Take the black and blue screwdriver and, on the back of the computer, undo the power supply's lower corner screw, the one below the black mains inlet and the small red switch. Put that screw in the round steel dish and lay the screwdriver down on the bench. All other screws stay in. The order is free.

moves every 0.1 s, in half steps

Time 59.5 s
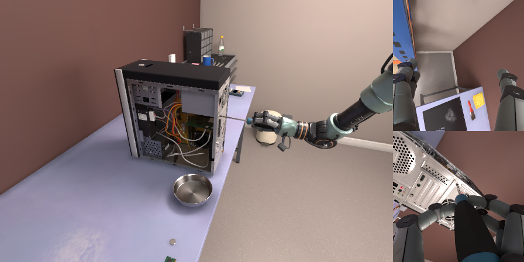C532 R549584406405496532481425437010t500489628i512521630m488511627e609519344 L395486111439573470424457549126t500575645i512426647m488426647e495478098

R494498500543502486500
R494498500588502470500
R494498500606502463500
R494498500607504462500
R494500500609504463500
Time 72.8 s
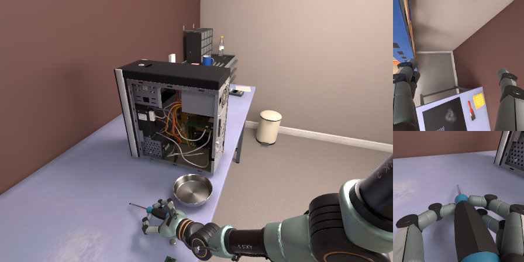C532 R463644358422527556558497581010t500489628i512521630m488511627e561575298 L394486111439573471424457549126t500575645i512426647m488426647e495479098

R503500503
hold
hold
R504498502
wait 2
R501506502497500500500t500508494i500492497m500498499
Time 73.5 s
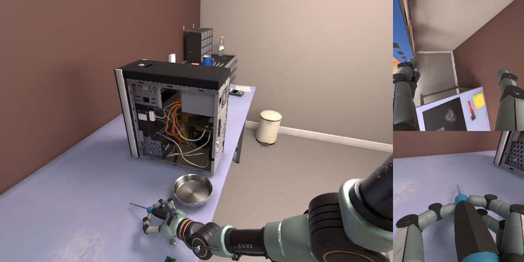C532 R463645359422527556558497581010t500489628i512521630m488511627e561575298 L394486111439573470424457549126t500575645i512426647m488426647e495479098

R503514500t500507495i500493498
R504516499t500506495m500499500
R506516498i500494498
R506514498i500493498m500499500
R507514496t500505496i500494498
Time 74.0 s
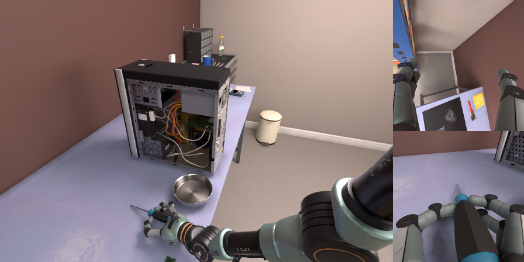C532 R464649358422527556558498581010t500489628i512522631m488511627e558575298 L394486111439573471424457549126t500575645i512426647m488426647e495479098

R506512498
R506510500t500504497i500495498m500499499
Rt500501499i500498500m500500499
Rt500499500i500501500m500501500
Rt500498500i500502500m500503501
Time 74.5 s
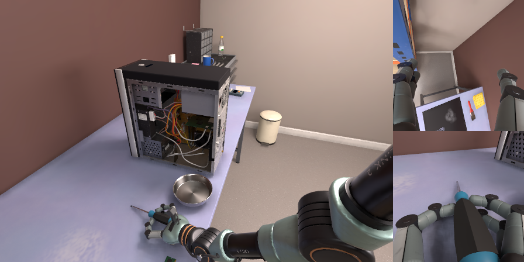C532 R464650358422527556558498581012t500489627i512523631m488512627e556575298 L394486111439573471424457549126t500575645i512426647m488426647e495479098

Rt500496501i500503500m500504501
Rt500495500i500504499m500505500
Rt500486502i500510502m500511502
Rt500487502i500511502m500511503
Ri500510501m500509502
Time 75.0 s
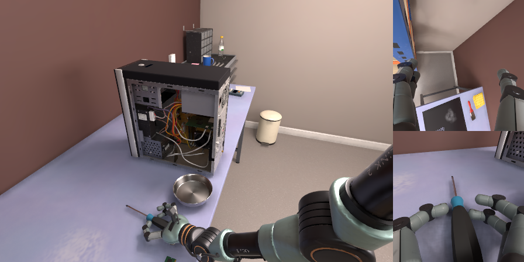C532 R464650358422528556558498581037t500475629i512534633m488523630e557575298 L394486111439573470424457549126t500575645i512426647m488426647e495479098

Ri500500498m500505501
Rt500498500i500494498
Ri500492499
Ri500494500
hold
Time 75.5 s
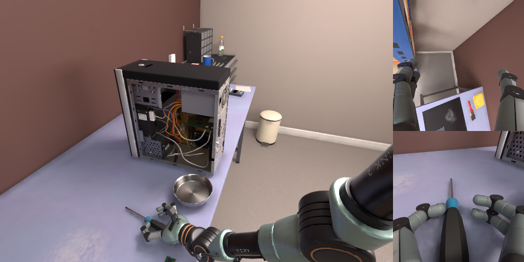C532 R464650358422528556558498581038t500472630i512528631m488526630e557575298 L394486111439573470424457549126t500575645i512426647m488426647e495479098

hold
R503494500
R502488499
R504476499
R509462498500500503500
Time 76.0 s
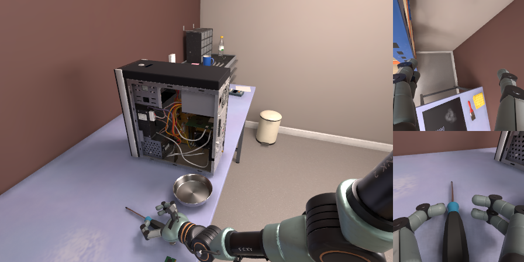C532 R465647358422528556558498581038t500472630i512527631m488526630e560575298 L394486111439573470424457549126t500575645i512426647m488426647e495479098

R521448500502500506500i500499500
R535436507507500508500t500499500
R556432518511500512500t500502499i500498499m500499500
R575430528513500515500t500503500i500497500m500498501
R590436539513500518500t500503499i500498499m500498500
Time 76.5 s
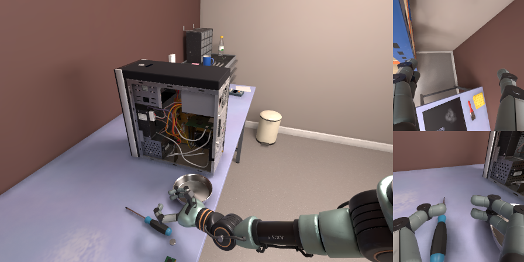C532 R478629362420516558558497581034t500474629i512525631m488525631e579573298 L394486111439573471424457549126t500575645i512426647m488426647e495479098

R599438546513498518500t500502500i500497500m500497500
R600442548510494518500i500499500m500499500
R606444551509492516500t500503499i500497499m500497499
R604444552508490515500t500499500i500499500m500499500
R603444554505486514500t500502499i500497499m500497499
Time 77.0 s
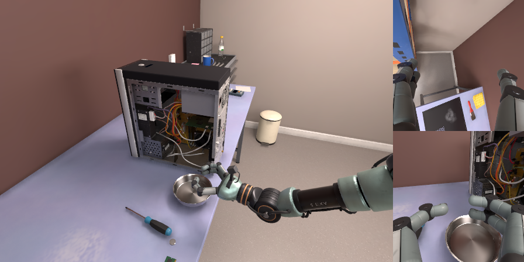C532 R505614375415501552552498585030t500476629i512523630m488523630e602560312 L394486111439573471424457549126t500575645i512426647m488426647e495478098

R598442558503484513500t500502501i500498501m500498501
R591442564502484511500t500501500i500499500m500499500
R579438575501484507500t500504499i500497499m500497499
R561438585501486504500t500499500i500499500m500499500
R539436596500488500500t500502500i500498500m500498500
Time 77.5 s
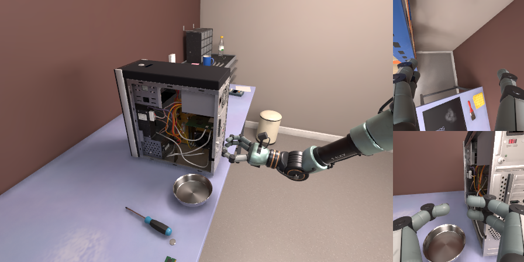C532 R526597394408495538539501592025t500478629i512520630m488520630e610538332 L395486111439573470424457549126t500575645i512426647m488426647e495478098

R522438601499490498500t500502501i500498501m500498501
R507444590499494496500t500501500i500499500m500499500
R498454574499498496500t500504499i500497499m500497499
R497470548499500496500t500501500i500499500m500499500
R498482525500500497500t500504499i500497499m500497499
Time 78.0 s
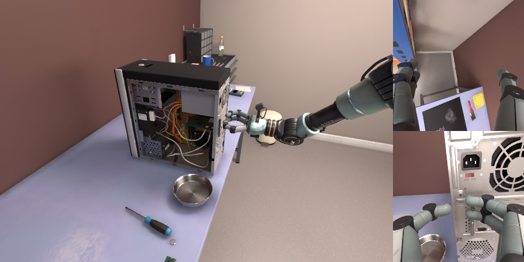C532 R526586413406500534534501594019t500481629i512517630m488518630e604527345 L394486112439573470424457549126t500575645i512426647m488426647e495478098

R502492509t500500501i500500501m500500501
Rt500503499i500497499m500497499
Rt500499501i500501501m500500501
hold
Rm500501501
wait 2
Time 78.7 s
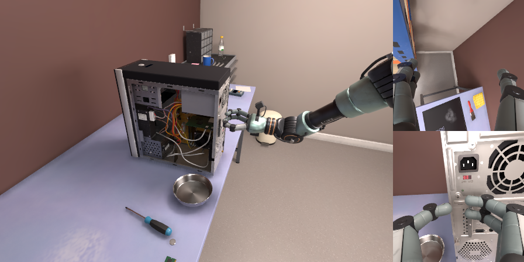C532 R526585414406500534534500594018t500482629i512517630m488517631e603526346 L394486112439573470424457549126t500575645i512426647m488426647e495478098

R500498497
hold
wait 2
R500498500
R496498501
R491498502
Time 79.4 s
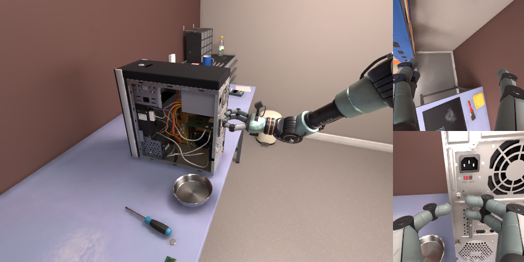C532 R526585414406500534534500594018t500482629i512517631m488517631e603527346 L394486112439573470424457549126t500575645i512426647m488426647e495478098

R491498502
R493498504
R491498505
R491498502
R493496501
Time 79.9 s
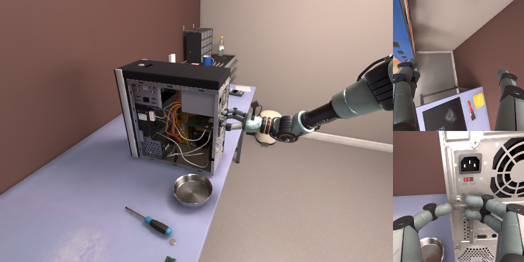C532 R523585415406500534534500594018t500482629i512517631m488517631e602528346 L394486112439573470424457549126t500575645i512426647m488426647e495478098

R496498501
R496498501
R498498501
hold
Rm500501500
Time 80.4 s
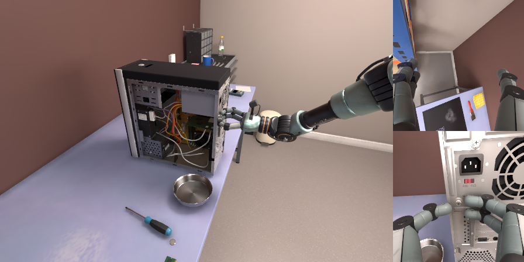C532 R522585415406500534534500594018t500482629i512517631m488516630e601529346 L395486111439573470424457549126t500575645i512426647m488426647e495478098

hold
hold
Rt500505500i500495500m500496501
hold
Rt500505500i500495500m500495500
Rt500504500i500495500m500495500
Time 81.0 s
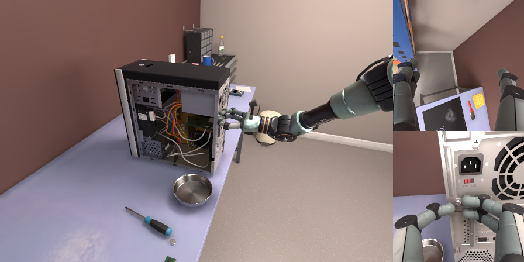C532 R522585415406500534534500594009t500487629i512512631m488513631e601529346 L395486112439573470424457549126t500575645i512426647m488426647e495478098

Ri500495500m500495500
Rt500503500i500495500m500495500
Rt500504500i500495500m500495500
Rt500504500i500499500m500495500
Rt500499500m500499500
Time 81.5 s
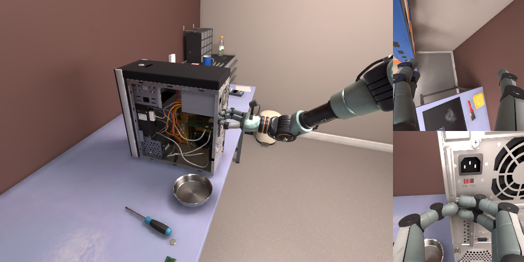C532 R522585416406500534534500594000t500491630i512508631m488505631e601529346 L395486112439573470424457549126t500575645i512426647m488426647e495478098

Rt500500499i500498499m500499499
Ri500497498m500500499
Rt500502499m500499499
Ri500497499
hold
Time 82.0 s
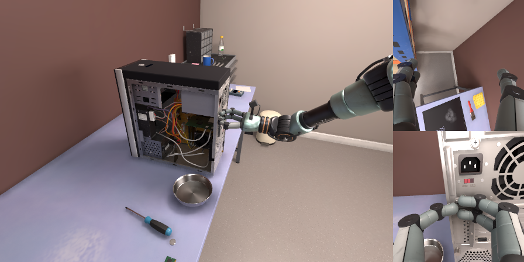C532 R522585416406500534534500594000t500491629i512508631m488505630e601529346 L395486112439573470424457549126t500575645i512426647m488426647e495478098

hold
R503498497
R506500498
R509500495
R513498494i500498499
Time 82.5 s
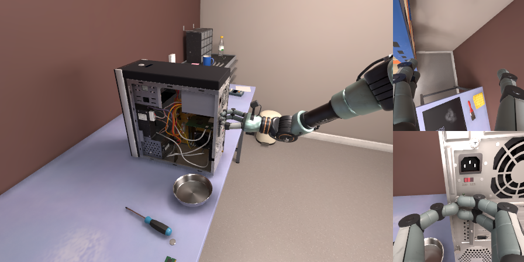C532 R523585415406500534534501594000t500491629i512507631m488505630e602528346 L394486112439573470424457549126t500575645i512426647m488426647e495478098

R517498493
R517496493
R522498492
R520498493
R513498497
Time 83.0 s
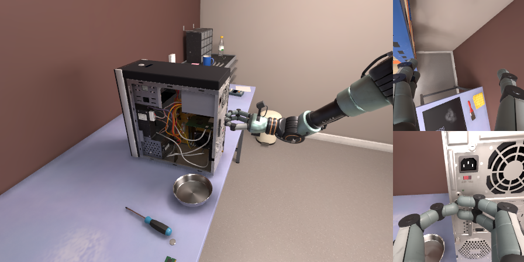C532 R527585413406500534534500594000t500491629i512507630m488505630e603525346 L394486112439573470424457549126t500575645i512426647m488426647e495478098

hold
hold
R505504493
R509512486499500498500
R517528471495502494500
R527546455492502491500
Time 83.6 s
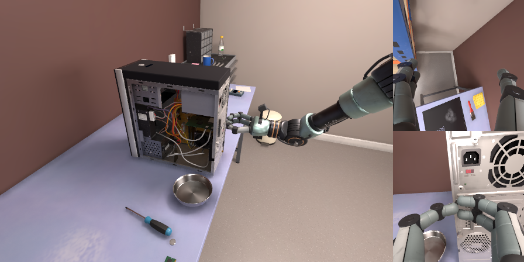C532 R529589410406502535535501594000t500491629i512507630m488505630e605525345 L394486112439573470424457549126t500575645i512426647m488426647e495478098

R528562441488502486500
R520572432486502483500
R500574433484502479500
R480570441485500473500
R462562451486500472500
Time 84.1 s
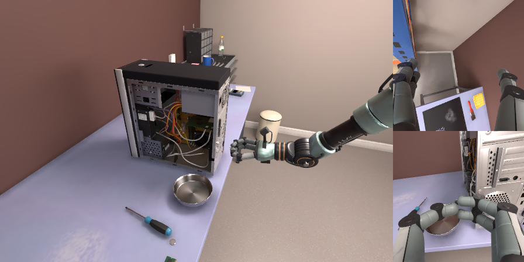C532 R531608394409523535537507593000t500491629i512507630m488505630e610528339 L395486111439573470424457549126t500575645i512426647m488426647e495478098

R449552463486502472500
R445542474488502474500
R445536479488500474500
R448530487489500475500
R451524493492502475500
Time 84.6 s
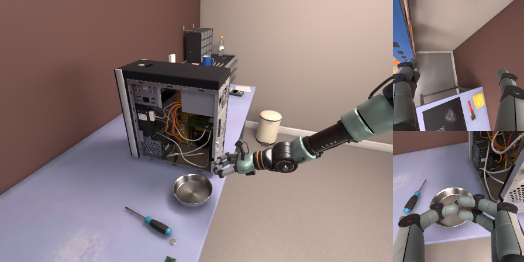C532 R517620387418547532540508591000t500491629i512507630m488505630e608533338 L394486111439573470424457549126t500575645i512426647m488426647e495478098

R460516497493502477500
R470510499494502481500
R477508501495502486500
R478506493495500488500
R481504490494498490500
